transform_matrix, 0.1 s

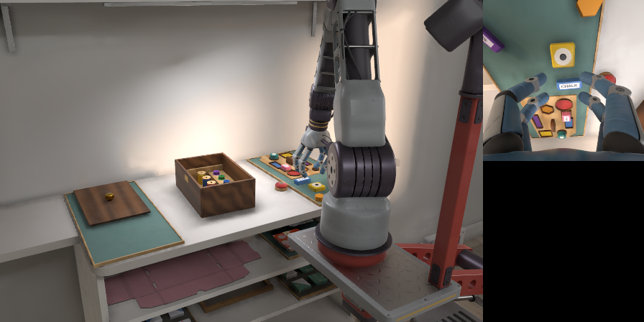R 122 -410 63, 0 -15 -99, 100 -3 1, 50, tips 19 -33 147, 18 33 147, -18 33 146, -18 -33 146. Base. Camera 953 686 601, -43 -83 -35, -89 46 0
matrix: 0.030 1.000 0.004 0.122 0.989 -0.029 -0.148 -0.410 -0.147 0.008 -0.989 0.063; gripper: 0.050; thumb: 0.019 -0.033 0.147; index: 0.018 0.033 0.147; middle: -0.018 0.033 0.146; ring: -0.018 -0.033 0.146
base: 0.000 0.000 0.000

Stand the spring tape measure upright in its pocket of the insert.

matrix: 0.007 1.000 0.001 0.123 0.990 -0.007 -0.141 -0.393 -0.141 0.002 -0.990 0.056; gripper: 0.051; index: 0.018 0.033 0.146
